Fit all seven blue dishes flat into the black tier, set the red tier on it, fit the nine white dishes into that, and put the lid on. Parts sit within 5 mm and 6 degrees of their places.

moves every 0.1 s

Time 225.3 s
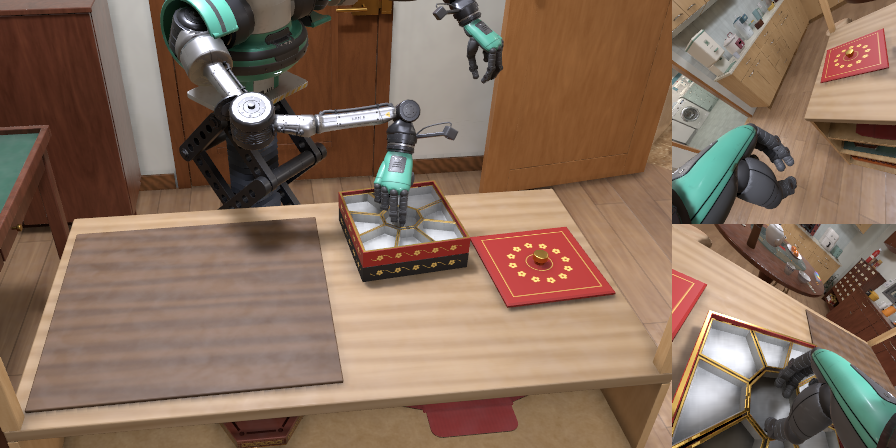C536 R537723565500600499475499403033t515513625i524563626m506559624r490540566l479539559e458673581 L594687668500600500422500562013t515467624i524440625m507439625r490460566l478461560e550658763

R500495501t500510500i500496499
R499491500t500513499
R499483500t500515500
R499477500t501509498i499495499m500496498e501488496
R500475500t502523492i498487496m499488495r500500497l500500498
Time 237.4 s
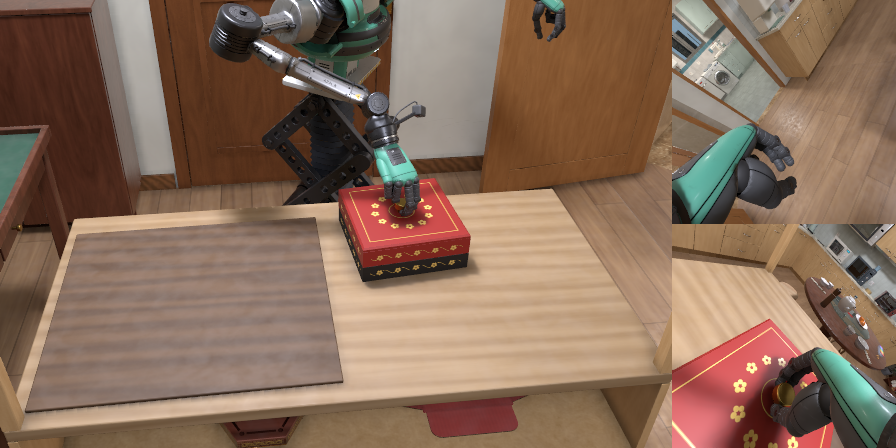C536 R538717565499600500546501411021t515529624i524565625m506565625r490543556l478542551e450634604 L652687738500600500408500540013t515467624i524440625m507439625r490460566l478461560e585658818

Ri500501500m500501500
Rt500499500i500502500m500502500
Rt500499500i500503500m500503500
Rt500498500i500503500m500503500
Rt500491500i499509500m500509500r500498504l500499503
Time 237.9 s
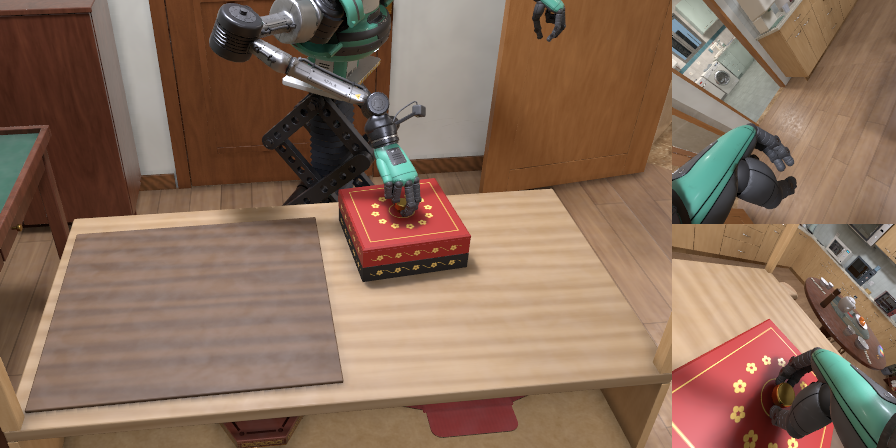C536 R538717565499600500546501411028t515526624i524569625m506569625r490543556l478542551e450634604 L652687738500600500408500540013t515467624i524440625m507439625r490460566l478461560e585658818

Rt500490500i499510500m501509500r500499503
Rt501490500i499509500m501508500r500498506l501498506
Ri500506500m501505500r500499505
R500496500t500499500i500501500m500501500r500499506l501499505
R500488500t500509500i500498500m500498500
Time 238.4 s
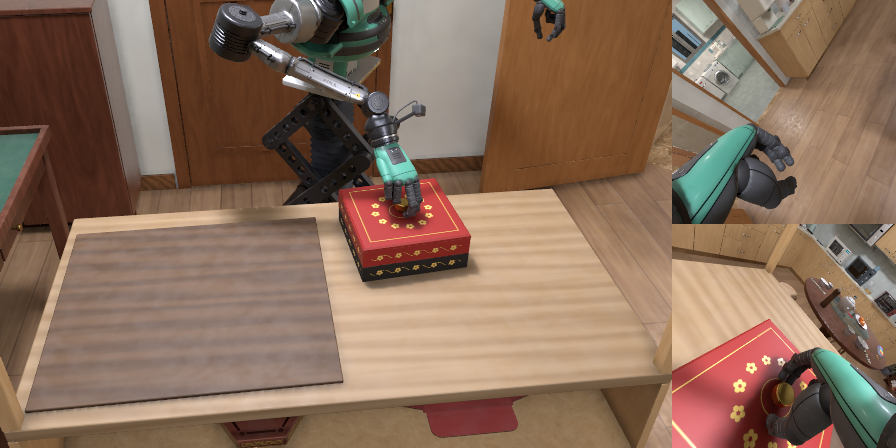C536 R538716565499600500546501411047t515516624i523578625m507578625r490540565l479539559e449634604 L652687738500600500408500540013t515467624i524440625m507439625r490460566l478461560e585658818

R499476500t501523496i500489499m499490498r500500499l500500499
R497465500t503536489i499482497m499483495r500500497
R488460498t500495501i501501501m500501501r500500501l500500501
R474461495t499481505i501507502r500500502l500500502
R464466493t498478505r500500502
